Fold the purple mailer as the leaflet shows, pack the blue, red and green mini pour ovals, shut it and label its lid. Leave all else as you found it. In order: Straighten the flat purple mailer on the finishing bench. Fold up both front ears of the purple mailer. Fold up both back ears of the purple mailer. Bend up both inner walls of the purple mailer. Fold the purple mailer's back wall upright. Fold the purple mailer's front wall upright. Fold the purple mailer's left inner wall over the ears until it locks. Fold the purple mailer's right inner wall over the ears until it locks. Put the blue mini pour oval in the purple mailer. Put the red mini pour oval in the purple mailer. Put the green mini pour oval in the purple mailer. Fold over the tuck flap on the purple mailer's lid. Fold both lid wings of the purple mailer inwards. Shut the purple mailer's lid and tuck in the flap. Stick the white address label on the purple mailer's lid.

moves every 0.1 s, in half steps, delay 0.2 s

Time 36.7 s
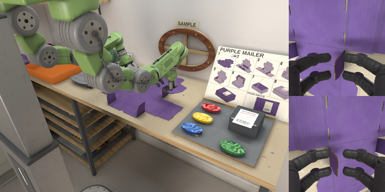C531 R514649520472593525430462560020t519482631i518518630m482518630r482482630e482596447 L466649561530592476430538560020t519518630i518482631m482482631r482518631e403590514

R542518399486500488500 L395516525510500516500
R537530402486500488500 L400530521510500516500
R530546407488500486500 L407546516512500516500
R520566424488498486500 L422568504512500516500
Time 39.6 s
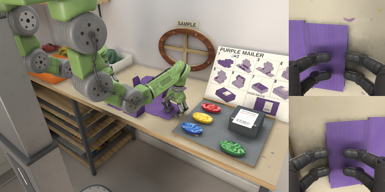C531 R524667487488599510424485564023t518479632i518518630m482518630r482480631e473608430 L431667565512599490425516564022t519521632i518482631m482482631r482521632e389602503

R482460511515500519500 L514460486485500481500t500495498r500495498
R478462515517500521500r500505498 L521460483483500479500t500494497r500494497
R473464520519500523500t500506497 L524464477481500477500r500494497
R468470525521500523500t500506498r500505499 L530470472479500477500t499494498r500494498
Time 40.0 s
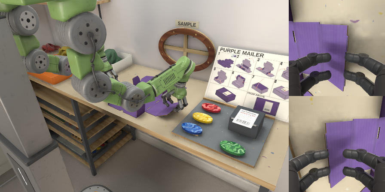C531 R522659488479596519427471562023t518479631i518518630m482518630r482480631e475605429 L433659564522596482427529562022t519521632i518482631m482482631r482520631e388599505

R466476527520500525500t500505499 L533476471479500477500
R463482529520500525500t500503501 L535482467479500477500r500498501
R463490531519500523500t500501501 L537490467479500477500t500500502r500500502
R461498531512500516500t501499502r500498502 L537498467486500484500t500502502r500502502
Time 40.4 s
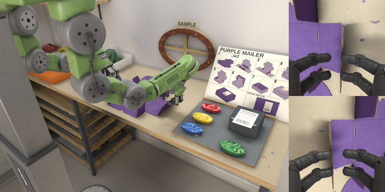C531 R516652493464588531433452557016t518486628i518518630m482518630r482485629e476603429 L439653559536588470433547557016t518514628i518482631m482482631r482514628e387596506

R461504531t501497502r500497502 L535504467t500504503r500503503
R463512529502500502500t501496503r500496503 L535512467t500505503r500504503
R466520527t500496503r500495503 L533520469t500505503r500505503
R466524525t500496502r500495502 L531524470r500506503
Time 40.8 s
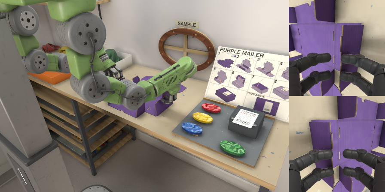C531 R509652500456582537437443553016t519486629i518518630m482518630r482486629e476603429 L447652552544582463438557553016t518514629i518482631m482482631r482514629e387596506

R475518518t500497501 L523518479500500500500t500501500
R503490492499500496500 L493490503502500502500
R533460469495500493500t500498501 L464458527505500505500r500502501
R547442457492500489500 L450442539510500512500
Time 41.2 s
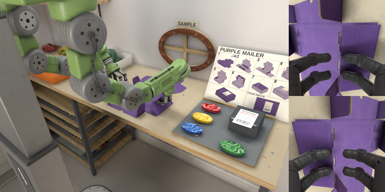C531 R503656504456582537437443553020t519482631i518518630m482518630r482481631e473605430 L452656548543582463437557553020t518518631i518482631m482482631r482518631e389599503

R546440460486500484500r500501499 L452442535514500516500
R547444483483500481500t499501499 L463444529518498517500r500499499
R545450509483500479500 L477452517522498515500
R529468539483500479500t500502499 L503470494524498516500r500498499
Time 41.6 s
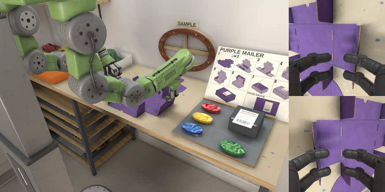C531 R513645497465588531433453557022t519480632i518518630m482518630r482481631e475601429 L443645556536588470433547557020t518518631i518482631m482482631r482520632e388594504

R511484560481500479500 L526486474524498516500
R495498570481500479500 L540498462522498515500
R491502573483500477500 L542502462522498515500
R487506573483500477500 L540506462522498513500
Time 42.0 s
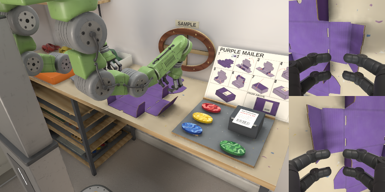C531 R518640506478596519427471562020t518482631i518518630m482518630r482482630e479595438 L444640554527595486427529562020t518518631i518482631m482482631r482518631e388594499

R485506573483500477500e498488540 L540508462524498514500e513522468
R483506570483500479500 L539508459524498514500
R486508567485500480500 L538506461523498511500
R491502545490500486500 L524502475513500506500
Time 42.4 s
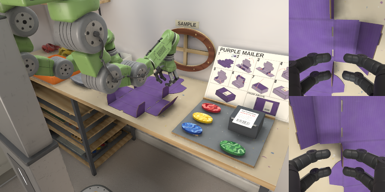C531 R516642520493600506424490564020t519482631i518518630m482518630r482482630e479591451 L453642547516599503424511565020t518518631i518482631m482482631r482518631e390597491

hold
L500498498500500500500
hold
hold
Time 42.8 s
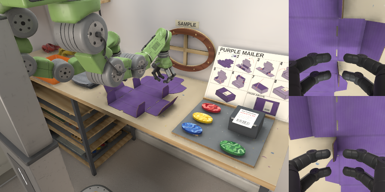C531 R515642528500600499424500564020t519482631i518518630m482518630r482482630e478587461 L457642543512599511424502565020t518518631i518482631m482482631r482518631e392599488

hold
hold
L498502500
R500500498 L498502500
hold
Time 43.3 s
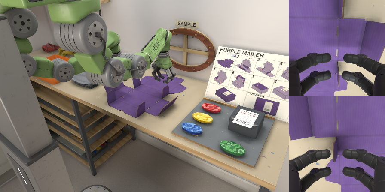C531 R515642528500600500424500564020t519482631i518518630m482518630r482482630e478587460 L457642543512599511424502565020t518518631i518482631m482482631r482518631e392599488

hold
hold
Lt500502502i500498502m500498502r500502502
Lt500513511i500486511m500486511r500514511
Lt500529516i500466517m500466517r500534517
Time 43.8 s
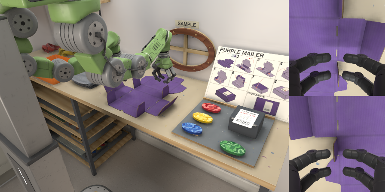C531 R516642528500600500424500564020t519482631i518518630m482518630r482482630e478588460 L457643544512599511424502565020t518518631i518482631m482482631r482518631e392599488

Lt500544513i500457514m500457514r500543513
Lt500536505i500463505m500463505r500537505
Lt500525499i500475499m500475499r500525499
hold
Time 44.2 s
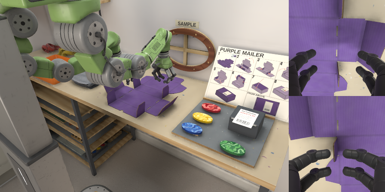C531 R516643528500600500424500564020t519482631i518518630m482518630r482482630e478588460 L457643544512599511424502565097t518557649i518444649m482444649r482556649e392599488

hold
Li500499499m500499499r500501499
Rt500498502i500502503m500502503r500498503
Rt500487510i500514511m500514511r500487511
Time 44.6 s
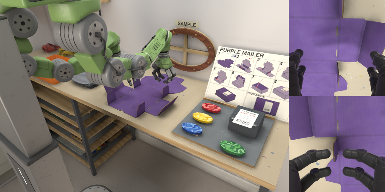C531 R516643528500600500424500564020t519482631i518518630m482518630r482482630e478588460 L457643544512599511424502565126t518573647i518426647m482426647r482574647e392599488

Rt500470516i500534517m500534517r500467517
Rt500456513i500542513m500542513r500458513
Rt500463506i500536505m500536505r500463505
Rt500475499i500525499m500525499r500475499
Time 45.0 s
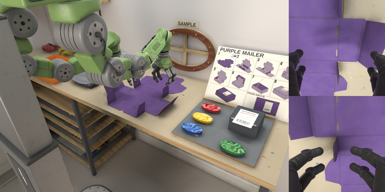C531 R516643528500600500424500564066t519460645i518542646m482542646r482459646e478588460 L457643544512599511424502565126t518574647i518426646m482426646r482574646e392599488

Rt500488498
hold
hold
R498512498t500511500i500494500m500494500r500505500 L500536498t500495500i500506500m500506500r500494500
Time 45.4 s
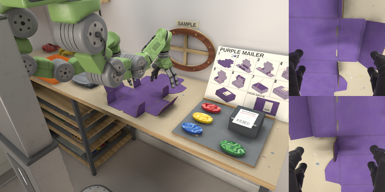C531 R516643528500600500424500564126t519427647i518574647m482574647r482427647e478588460 L457643544512599511424502565126t518574647i518426646m482426646r482574646e392599488

R500526498t500514500i500488500m500488500r500511500 L500574498
R500534498t500511500i500489500m500489500r500511500 L498594498t500496500i500505500m500505500r500495500
R500532500t500506499i500491499m500491499r500510499 L500588498t500498500i500504501m500504501r500496501
R500532498t500503502i500490502m500490502r500509502 L498570498t500490502i500515503m500515503r500485503
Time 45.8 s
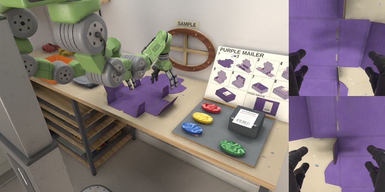C531 R516646528500600500423500564111t519438647i518565647m482565647r482435647e478588460 L457652543512599511424502565121t518569647i518432647m482432647r482568647e392601487

R498530498t500494500i500499500m500499500r500500499 L498552498t501500500i500502500m500502500r500498500
R498526498t500499500i500500499m500500499r500500499 L498542498t500495501i500509501m500509501r500491501
R498520498t500502499i500501499m500501499 L497548495500500500500t500504499i500492498m500492498r500508498
R500512502t500509501i500488501m500488501r500512501 L492550497t499503499
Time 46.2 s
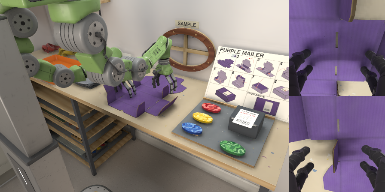C531 R516653528500600500424500564103t519438648i518557648m482557648r482442647e478590460 L458664544512599512424501564109t519565647i518440648m482440648r482560648e391605487

Rt500520500i500471500m500471500r500529500 Li500491499
Rt500500499i500503500m500503500r500498500 Li500489499
Ri500512499m500512499 Lt499504500i500488499r500501500
R501502504 L492548497i500488499
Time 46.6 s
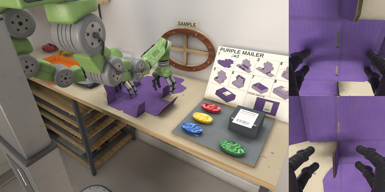C531 R515655527500600500423500564073t519452647i518541648m482541648r482458648e478591461 L458665544511599512423501564110t519565646i518439647m482433647r482567647e392605488

Li500487498
Rt500522500i500483501m500483501r500517501 Lt498504500i500493498
Rt500525500i500483501m500483501r500517501 Li500497499
Ri500483500m500483500r500517500 Li500499500
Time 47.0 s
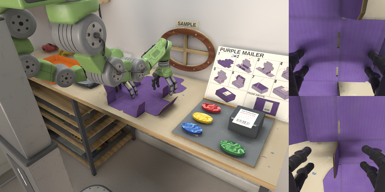C531 R516655527500600500424500564097t519444646i518556647m482556647r482443647e478591460 L458665544510599512423500564124t519568646i518428645m482433647r482567647e393605488

Ri500488499m500483499r500517499 Li500501501
Ri500492499m500483498r500517498 Lt499501501i500503501
Rm500483497r500517497 Li500504502
Rm500484496r500516496 Li500505502
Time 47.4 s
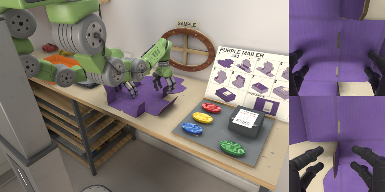C531 R516655527500600500424500564052t519467646i518536647m482533647r482467647e478591460 L458665544509599513423499564126t518568646i518426645m482433647r482567647e393605488

Rm500484495r500516495 Li500507503
Rm500485494r500515494 Lt499500501i500508503
Rm500485493r500515493 Li500509503
Rm500486492r500514492 Lt499499502i500510503
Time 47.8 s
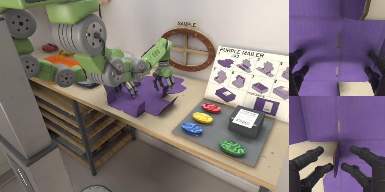C531 R516655527500600500424500564049t519468646i518533647m482513642r482487642e478591461 L458665543509599513423499564126t518569646i518427645m482433647r482567647e393605488

Rm500486492r500514492 Li500511504
Rm500486492r500514492 Li500509503m500502500r500499500
Rm500486492 Lt500494502i500513504m500508502r500493502
Lt500490502i500518505m500513503r500487503
R500500510 Lt500489502i500520505m500514503r500486503
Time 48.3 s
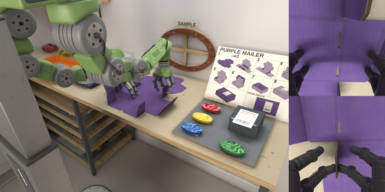C531 R516655527500600500423500564049t519468646i518533647m482507639r482493639e478591461 L459665543509599513423499564125t518569647i518428645m482433647r482567647e393605488

R500500512 Li500519504m500508501r500491501
R500500512 Lt500491502i500517504m500500499r500499500
Lt500493502i500514504m500496499r500505499
Lt500494502i500512504m500493500r500507499
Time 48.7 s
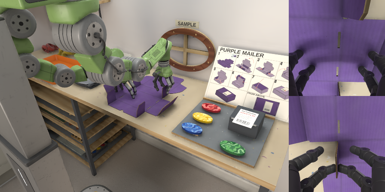C531 R516655528500600500423500564049t519468646i518533647m482507639r482493639e478591461 L458665544510599513423499564125t519568646i518427645m482446649r482553650e393605488

Lt500496501i500511503m500493499r500507498
Li500509503m500494499r500506499
R499498506 Lt499497502m500496499r500505499
R495496503 Lt499497502i500508503m500497499
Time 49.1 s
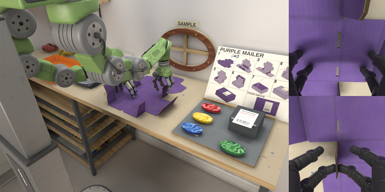C531 R515655528500600500423500564049t519468646i518533647m482507639r482493639e478590461 L458665544510599513423499564125t519568646i518427644m482440649r482559649e393605488

R490492497 Lr500502499
R485488490 Lm500498499r500502499
R480488483
R477490478
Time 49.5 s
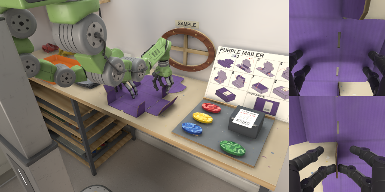C531 R515654527500600500423500564049t519468646i518533647m482507639r482493639e478591460 L458665544509599513423499564126t519568646i518427644m482436647r482564648e393605488

R475494476 Lt500498501
R474496474
R472502473
R472506471 Li500507503
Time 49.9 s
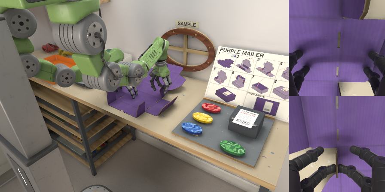C531 R511652523500600501424500564049t519468646i518533647m482507639r482493639e474594455 L458665544509599513423499564126t519568645i518427644m482435647r482565647e393605488

R472512473
R474516474
R476522474 Lt499498502
R477526476
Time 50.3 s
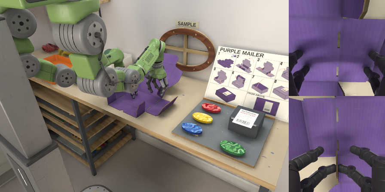C531 R506652517501600501424500564049t519468646i518533647m482507639r482493639e470598449 L458665544509599512423499564126t519568645i518427644m482435647r482565647e393605488

R479528479
R483530481
R484530485
R487530490
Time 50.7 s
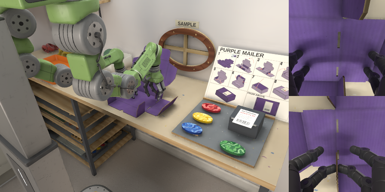C531 R502655512501600501424500564049t519468646i518533647m482507639r482493639e467601444 L458665544510599513423499564126t519568646i518427645m482435647r482565647e393605488

hold
R496516499
R498512502
hold
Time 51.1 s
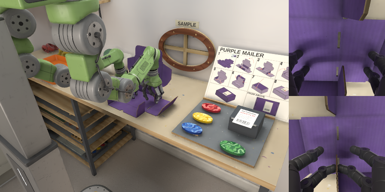C531 R500658510501600501424500564049t519468646i518533647m482506638r482493639e465603441 L458665544510599513423499564126t519568646i518427645m482435647r482565647e393605488

hold
Lm500506500r500494500
Lm500518503r500482503
Lm500518502r500482502
Lm500518501r500482501
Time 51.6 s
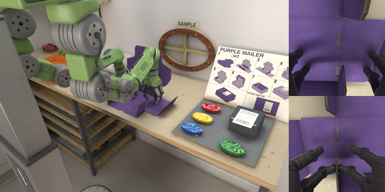C531 R499659509501600501423500564049t519468646i518533647m482506638r482493639e465603441 L458665544510599513423499564126t519568646i518427645m482436647r482564647e393605488

Lm500518500r500482500
Lm500517499r500483499
Lm500517498r500483498
Lm500517497r500483497
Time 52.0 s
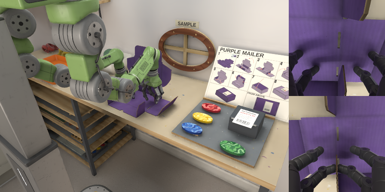C531 R499659509501600501423500564049t519468646i518533647m482506638r482493639e465603441 L458665544510599513423499564125t519568646i518427645m482458649r482541649e393605488

Lm500517496r500484496
Lm500516495r500484495
Lm500516494r500484494
hold
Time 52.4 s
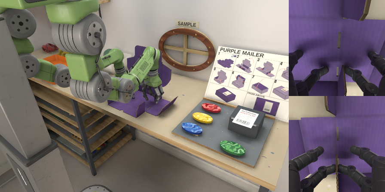C531 R499659509501600501423500564049t519468646i518533647m482506638r482493639e465603441 L458665544510599513423500564125t519568646i518427645m482479646r482520646e393605488

hold
Lm500513494r500486493
Lm500514492r500486492
hold
hold
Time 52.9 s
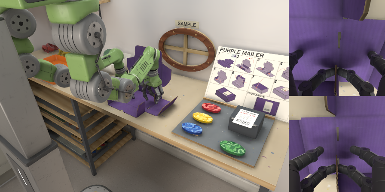C531 R499659509501600501423500564049t519468646i518533647m482506638r482493639e465603441 L458665544510599513423500564124t519568646i518427645m482492641r482507641e393605488

hold
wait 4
R498514502 L488544498492502501500
R496516499 L490544499487502504500
R496518499 L490546500487502506500
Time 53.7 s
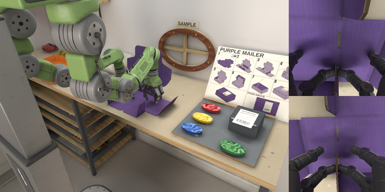C531 R499659510501600501424500564049t519468646i518533647m482506638r482493639e465603441 L458665544510599512423500564124t519567646i518427645m482493640r482507641e393605488

R496518499 L490544500487502506500
R496518499 L490544499487502504500
R498518500 L490544499490502502500
R498516500 L488542498492502501500
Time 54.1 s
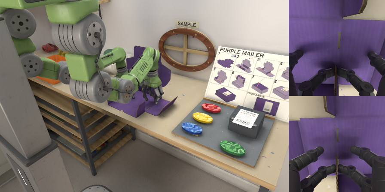C531 R499659509501600501424500564049t519468646i518533647m482506638r482493639e465604440 L459666544504600506423500563124t518568646i518427645m482493640r482506640e397603492

L488542498
hold
hold
Rt500504500i500495499m500514508r500486508
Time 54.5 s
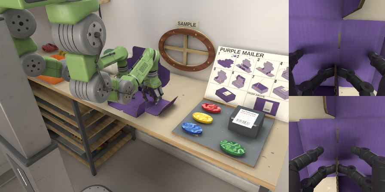C531 R499660509501600501424500564049t519468646i518533647m482506638r482493639e465604440 L459666544501600502423500563125t518568646i518427645m482493640r482506640e399601494

Ri500495500m500526509r500475509
R499508504i500496500m500529508r500472508
R502494510502500498500m500514502r500487502
R490490499t500501500m500501500r500499499
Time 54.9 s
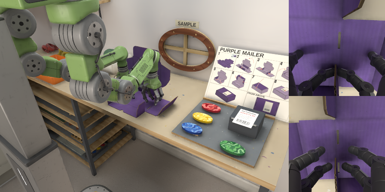C531 R499661508500600501424500564042t519471646i518529647m482523646r482477646e465604440 L459666544502600502423500564125t518568646i518427645m482493640r482506640e399601494

R470488471500500500500
R453488448
R448488442498500502500
R448488440r500501500
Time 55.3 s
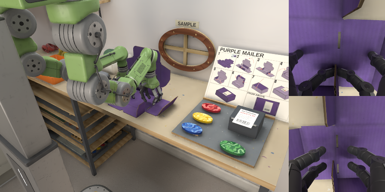C531 R495658505501600502424499564040t519472646i518528647m482529647r482471646e463605437 L459666544502600502423500564125t518568646i518427645m482493640r482506640e399601494

R448488442496498501500
R459490453e477506452 Le489512494
R479496479
R494502499
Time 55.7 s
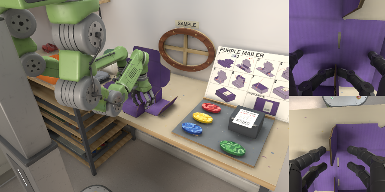C531 R484655492501600501423500564040t519472646i518528647m482529647r482472646e455606423 L459666544502600502423500564125t518568646i518427645m482493640r482506640e399601494

hold
hold
hold
hold
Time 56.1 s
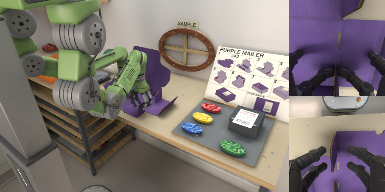C531 R483655490501600501423500564040t519472646i518528647m482529647r482472646e454607420 L459666544502600502423500564125t518568646i518427645m482493640r482506640e399601494

R501504504
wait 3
Rt500514501i500492501
Rt500519498i500484495
Rt500520496i500484495
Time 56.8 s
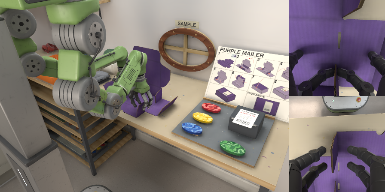C531 R483655490500600501423500564040t519472646i518528647m482529647r482472646e454607420 L459666544502600502423500564125t518568646i518427645m482493640r482506640e399601494

Rt500517495i500484494
Ri500485493
Rt500508498i500486493
Rt500512495i500486492
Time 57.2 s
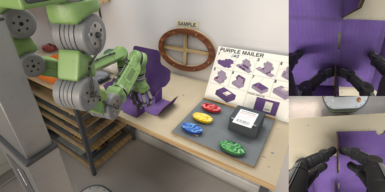C531 R483655490500600501423500564001t519495644i518511642m482529647r482472646e454607420 L459666544502600502423500564125t518568646i518427645m482493640r482506640e399601494

Rt499515494i500486493
Rt499517492
Rt499518491
Rt500518489
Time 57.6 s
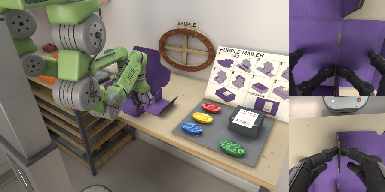C531 R483655490501600500423500564000t518498644i518511642m482529647r482472646e454607420 L459666544502600502423500564125t518568646i518427645m482493640r482506640e399601494

Rt500517488
hold
hold
R503498509
